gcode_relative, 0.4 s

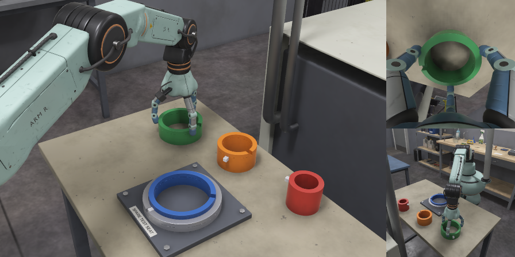R 446 505 897, 0 1 -100, -24 97 1, 116, tips 0 -67 148, 57 32 147, -56 32 147. Camera 202 -489 1539, 23 80 -55, 96 -27 0

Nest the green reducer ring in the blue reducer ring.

G91 G1 X-6.7 Y-26.4 Z40.7 A-0.1 B0.0 C-8.8 S100.8
